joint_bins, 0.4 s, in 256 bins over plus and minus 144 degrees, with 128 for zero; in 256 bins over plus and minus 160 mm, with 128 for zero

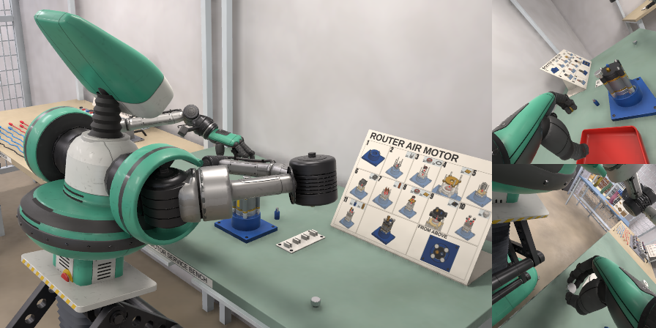R joints 103 37 -103 129 100 -45 -23, 271 43 51, 0 -1 -100, -32 95 -1, 13, tips 15 33 124, 24 62 125, 6 61 125, -10 41 57, -21 39 52. L joints 77 58 -67 93 116 -50 -47, 567 144 121, 15 -31 -94, -37 86 -34, 68, tips 15 -5 125, 24 -88 125, 6 -88 125, -10 -40 66, -22 -39 60. Torso joints 227. Base. Camera -512 -1039 722, 64 68 -34, 73 -68 1

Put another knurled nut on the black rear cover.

134 132 130 130 127 128 141 0 128 128 128 128 128 128 128 128 128 128 129 128 128 129 127 128 128 128 128 128 128 128 181 128 128 128 128 128 128 128 128 128 128 128 128 128 128 128 129 128 128 128
